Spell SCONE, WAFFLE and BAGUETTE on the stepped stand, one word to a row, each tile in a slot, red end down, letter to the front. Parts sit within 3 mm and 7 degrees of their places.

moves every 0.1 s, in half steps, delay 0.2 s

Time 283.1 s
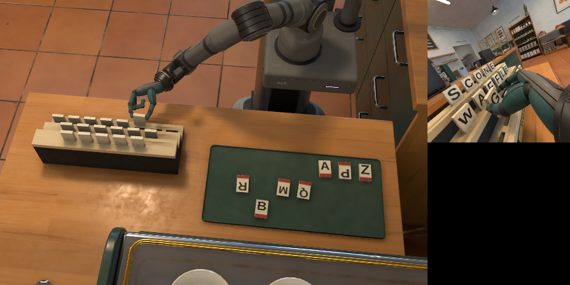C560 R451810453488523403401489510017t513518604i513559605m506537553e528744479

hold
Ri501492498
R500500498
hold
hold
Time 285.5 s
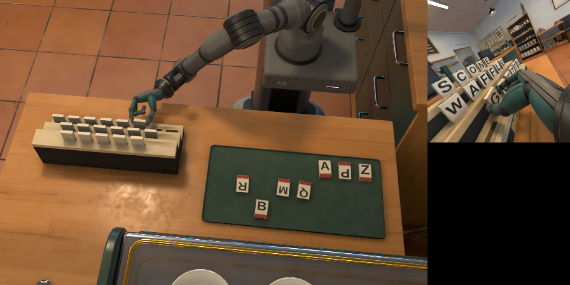C560 R451818453488519403401492510018t513518605i513560605m506537553e525751480

R498506500500500492500
R498504500
hold
hold
hold
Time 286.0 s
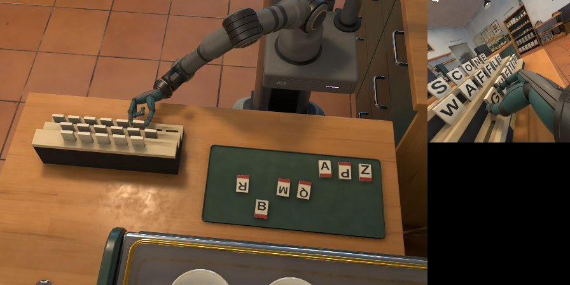C560 R450820453490520402401499510018t513518605i513560605m506537553e524750480

Rt500508499i501493499
Rt500503500i500497500
Rt500499500i500501500
Rt500499500
Rt500498500i500501500
Rt500498500i500502500
Rt500496500i500503500
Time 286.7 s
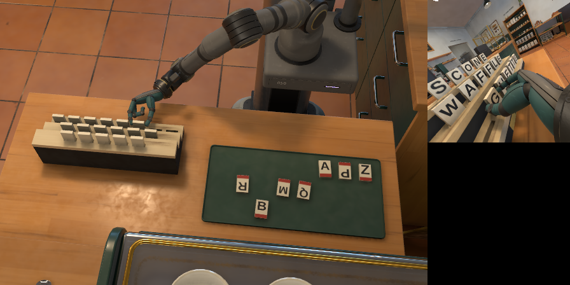C560 R450820453490520402401499510020t513516605i513562605m506537553e524751480

Rm500500501
Rt500498500m500499503
hold
hold
hold
hold
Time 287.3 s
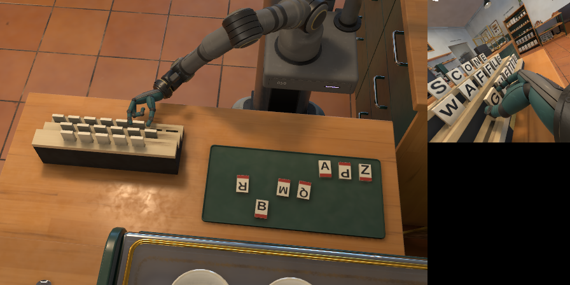C560 R450820454490520402401499510025t512513605i513564605m506536556e524751480

R502498506
R504496514e504496498
R517486526506496500500e508484500
R531474529514490500500m500500501e518468500
R552462519524476499500t500501500m500500503e530452499
R570458502534462499500m500500505e542444495
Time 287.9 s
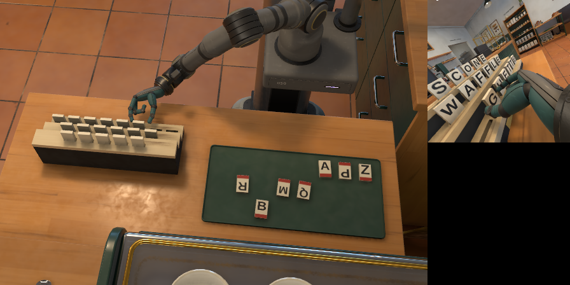C560 R451818456491522403400499509025t512513605i513565605m506536556e524750480

R588458484540448503500
R597460472544440505500m500500503
R605464463544434511500
R609468457542432513500e568454486
R611474455538430517500m500500501e572460486
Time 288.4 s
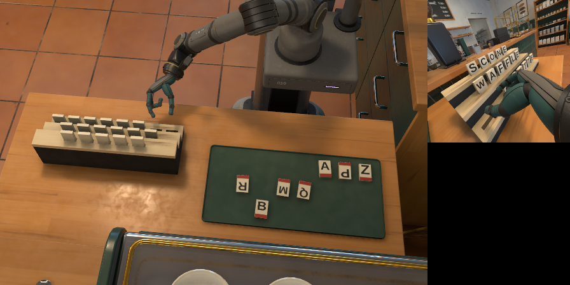C560 R469811456520547414403498477024t512514605i513565605m506536561e534738479

R613478453537430521500e574464488
R615480453533430523500e576464494
R615482451531430527500e580466496
R615486451527428529500
R617490453523428531500
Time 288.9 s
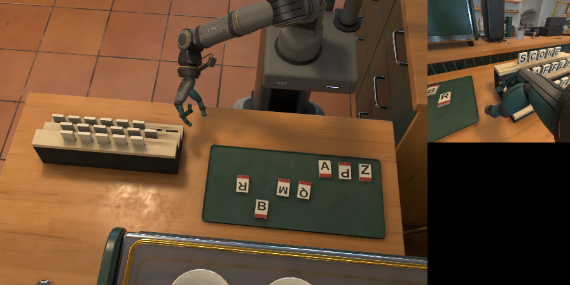C560 R495806447547572449427499431024t512514605i513565605m506536562e549728477

R615492455519428532500
R615494455515430534500
R615496457511430534500e571478522
R615498457507428534500e569482524
R611500459503428534500e561486527
